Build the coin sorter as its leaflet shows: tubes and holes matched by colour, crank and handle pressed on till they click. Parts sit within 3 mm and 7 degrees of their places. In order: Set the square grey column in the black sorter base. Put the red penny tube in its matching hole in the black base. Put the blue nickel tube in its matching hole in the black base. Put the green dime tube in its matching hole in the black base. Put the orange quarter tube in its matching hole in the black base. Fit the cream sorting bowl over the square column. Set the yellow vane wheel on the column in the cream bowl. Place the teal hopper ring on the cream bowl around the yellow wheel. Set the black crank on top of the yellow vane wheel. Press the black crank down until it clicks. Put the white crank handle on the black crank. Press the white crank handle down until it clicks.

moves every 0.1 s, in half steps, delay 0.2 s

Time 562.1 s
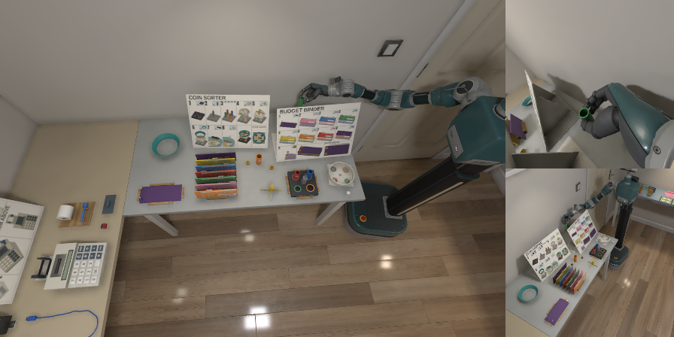C562 R569735478424549458452501588017t515529624i524562626m507562625r490541557l479540552e696741480

R484414474502500496500e451462504
R494414468503500495500e454464498
R506416463503502495500r500502499e459468497
R516418461504502493500
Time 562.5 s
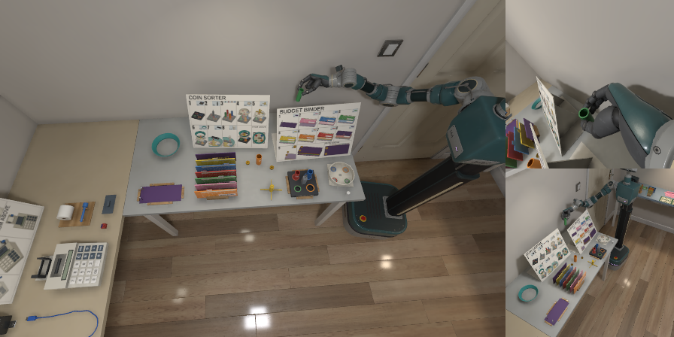C562 R564717474425550457451501587017t515530624i524562626m507562625r490542556l478542551e686733481

R525420461504502493500
R531420462505502496500
R531432466504502497500
R527446474
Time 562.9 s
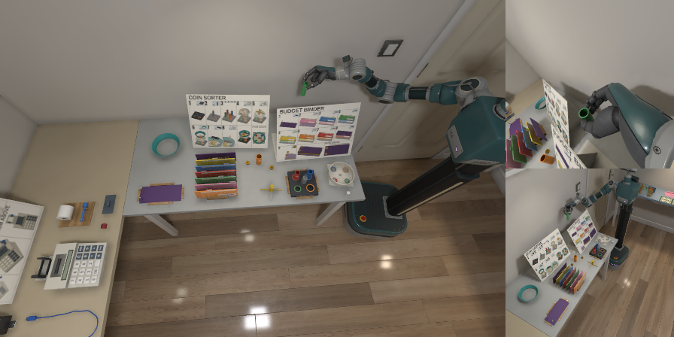C562 R567700466427555459452501588017t515530625i524562626m507562625r490543556l478542551e678727480

R521464482
hold
hold
hold
